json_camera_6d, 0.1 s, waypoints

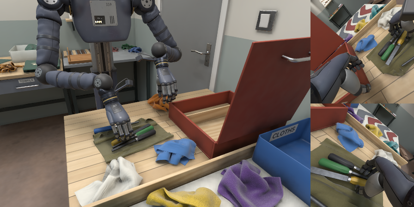R -121 121 779, 8 86 51, 53 40 -75, 38, tips 15 20 124, 21 73 125, 4 73 125, -13 74 121, -27 75 109. L 34 -27 880, -1 89 46, -32 -44 84, 53, tips 15 -13 125, 21 -81 126, 4 -81 126, -13 -81 121, -28 -82 110. Base. Camera 1304, 1 -89 -46
{"right": {"position": [-0.121, 0.121, 0.779], "rotation": [0.842, -0.333, 0.425, 0.534, 0.397, -0.746], "gripper": 0.038, "thumb": [0.015, 0.020, 0.124], "index": [0.021, 0.073, 0.125], "middle": [0.004, 0.073, 0.125], "ring": [-0.013, 0.074, 0.121], "little": [-0.027, 0.075, 0.109]}, "left": {"position": [0.034, -0.027, 0.880], "rotation": [-0.946, 0.138, -0.292, -0.323, -0.444, 0.836], "gripper": 0.053, "thumb": [0.015, -0.013, 0.125], "index": [0.021, -0.081, 0.126], "middle": [0.004, -0.081, 0.126], "ring": [-0.013, -0.081, 0.121], "little": [-0.028, -0.082, 0.110]}, "base": [0.000, 0.000, 0.000]}

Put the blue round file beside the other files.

{"right": {"position": [-0.129, 0.103, 0.775], "rotation": [0.842, -0.333, 0.425, 0.534, 0.397, -0.746], "gripper": 0.038, "thumb": [0.015, 0.021, 0.124], "index": [0.021, 0.073, 0.126], "middle": [0.004, 0.073, 0.125], "ring": [-0.013, 0.073, 0.121], "little": [-0.027, 0.076, 0.109]}, "left": {"position": [0.035, -0.027, 0.879], "rotation": [-0.942, 0.145, -0.302, -0.335, -0.440, 0.833], "gripper": 0.053, "thumb": [0.016, -0.012, 0.125], "index": [0.021, -0.081, 0.126], "middle": [0.004, -0.081, 0.126], "ring": [-0.013, -0.080, 0.122], "little": [-0.028, -0.082, 0.109]}, "base": [0.000, 0.000, 0.001]}
